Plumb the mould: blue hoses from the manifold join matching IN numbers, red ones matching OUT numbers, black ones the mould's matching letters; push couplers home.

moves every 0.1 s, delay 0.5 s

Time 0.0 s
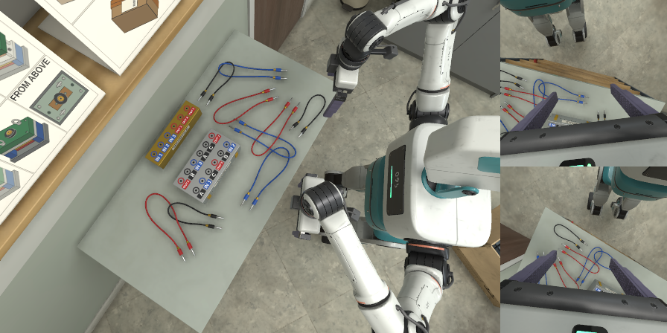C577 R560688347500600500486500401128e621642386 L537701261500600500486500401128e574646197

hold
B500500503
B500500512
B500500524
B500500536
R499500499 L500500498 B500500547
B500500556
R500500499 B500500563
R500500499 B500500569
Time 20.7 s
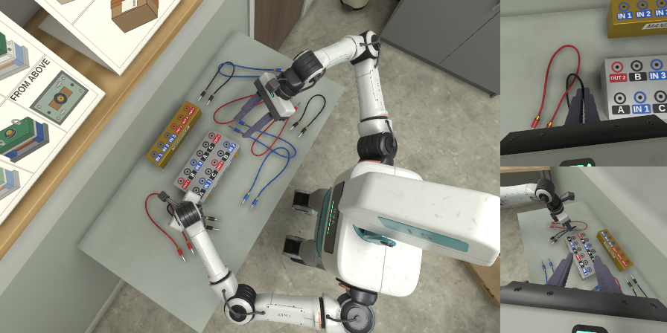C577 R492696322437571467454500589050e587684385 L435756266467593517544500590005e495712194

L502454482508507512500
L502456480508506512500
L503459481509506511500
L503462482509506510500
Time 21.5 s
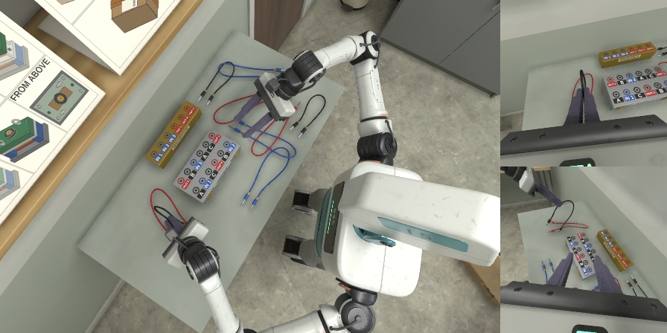C577 R492696322437571467454500589050e587684385 L437717251445572543560498580005e499707165

L501483492504503505500
L501486494503502504500
L501491496502501502500
L500495498501501501500
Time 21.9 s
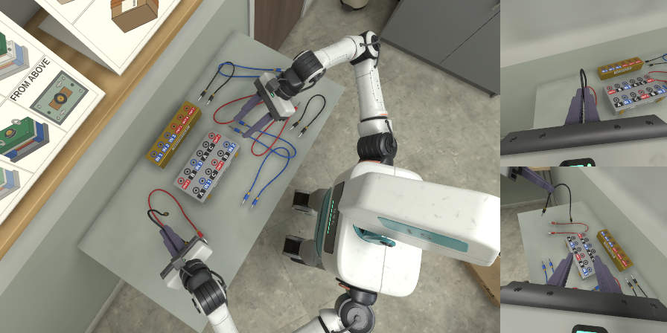C577 R492696322437571467454500589050e587684384 L438703244439558554566499575005e504707154

L500498499
hold
hold
hold
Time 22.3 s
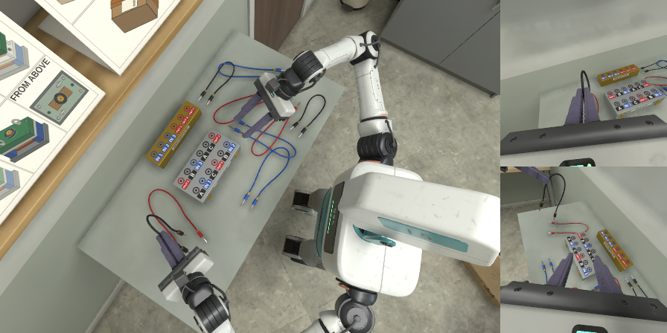C577 R492696322437571468454500589050e587684385 L438695241438551559569500572005e507707149

hold
hold
hold
L501499501
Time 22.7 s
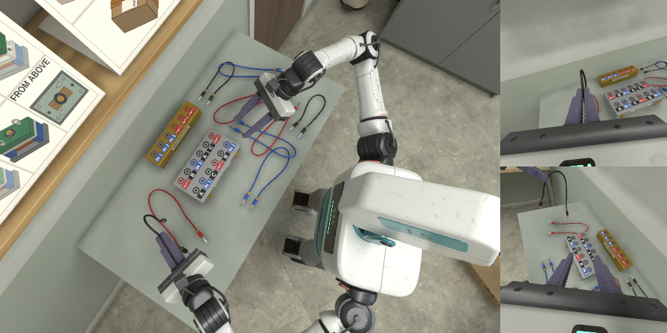C577 R492696322437571468454500589050e587684384 L438695241438550560570500572005e508707148

L502498502500501501500
L506496505
L509494508500502500500
L512491512500503500500
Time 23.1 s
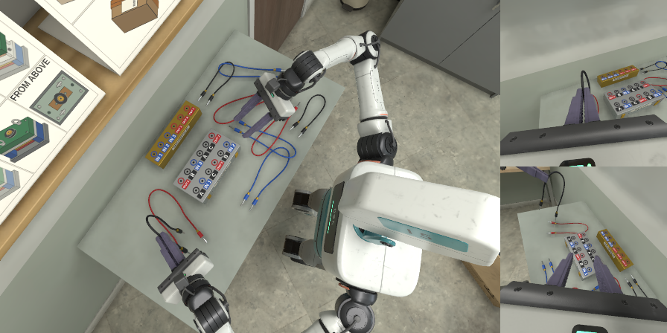C577 R492696322437571468454500589050e587684384 L438695241438550560569500572005e508707148

L514489514500504500500
L518487517500505500500
R500501500500500500506 L521486520500505500500
R501503497500500499500 L525486523501506500500
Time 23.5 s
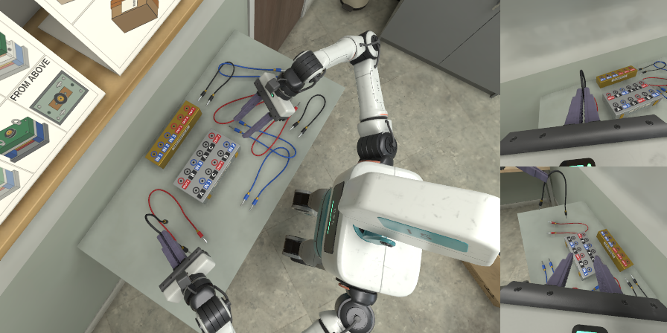C577 R492696322437571468454500589050e587684384 L440693242438550561570500571005e508707148

R502506492500500498500 L528485526501507500500
R504512483500499496500 L530484529500508500500
R506518476500499493500 L532483530500508500500
R508523470500500491500 L532485529500508500500
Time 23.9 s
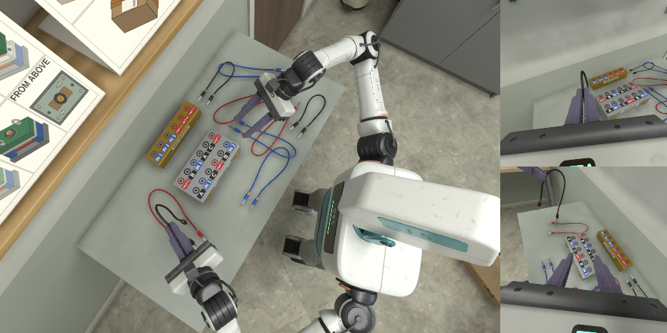C577 R492696322437571468454500589050e587684384 L447688249442550565575500566005e505704151

R508525466500499491500 L530487527500507500500
R508523468500499492500 L527489525500507499500
R507519473500499493500 L524490523500506500500
R505514481500500494500 L520492519501505500500
